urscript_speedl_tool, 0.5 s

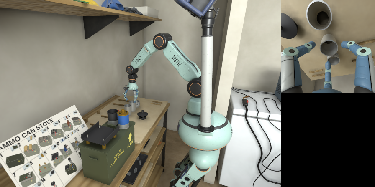R -68 539 1368, -1 100 0, -39 -1 92, 78, tips 0 -47 147, 41 23 147, -41 23 147. Base. Camera 659, 0 34 94, 100 0 0

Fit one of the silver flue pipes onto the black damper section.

speedl(in_tool([0.003, 0.006, 0.029, 0.00, 0.00, 0.00]), a=5)
rq_move(115)
set_thumb([0.000, 0.000, 0.000])
set_index([0.000, 0.000, 0.000])
set_middle([0.000, 0.000, 0.000])
set_base([0.000, 0.000, 0.000])
